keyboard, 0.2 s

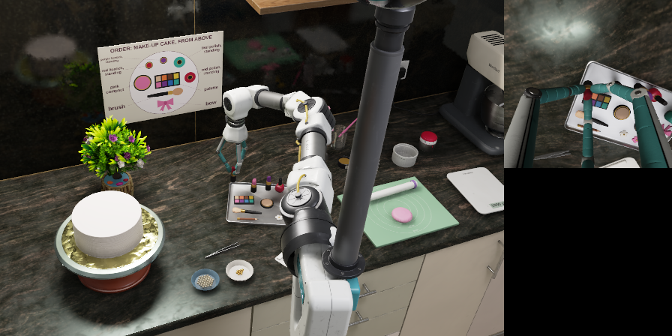R 3 1363 1704, 0 100 0, 98 0 -19, 11, tips 0 -12 199, 10 5 199, -11 6 199. Base. Camera 2395, 3 62 78, 100 -5 0

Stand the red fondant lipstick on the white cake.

> a28 r28 s23 x11
